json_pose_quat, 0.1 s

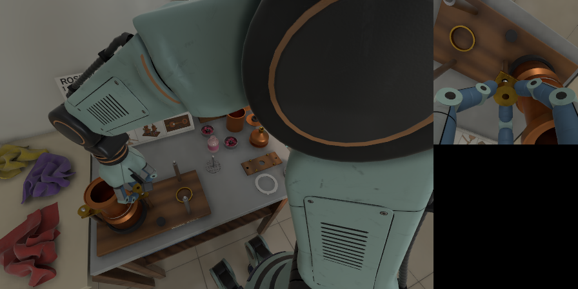R 346 228 161, 0 0 -100, 17 99 0, 23, tips 0 -19 147, 18 10 145, -16 9 147. Base. Camera 43 170 627, 53 -33 -78, -52 -85 0
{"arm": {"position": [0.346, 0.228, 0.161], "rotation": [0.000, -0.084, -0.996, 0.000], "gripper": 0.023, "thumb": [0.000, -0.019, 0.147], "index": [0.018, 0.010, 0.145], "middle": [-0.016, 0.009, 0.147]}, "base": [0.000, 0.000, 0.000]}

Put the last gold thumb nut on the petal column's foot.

{"arm": {"position": [0.347, 0.228, 0.159], "rotation": [-0.004, -0.084, -0.996, 0.001], "gripper": 0.007, "thumb": [0.000, -0.003, 0.139], "index": [0.003, 0.000, 0.138], "middle": [0.001, -0.005, 0.135]}}
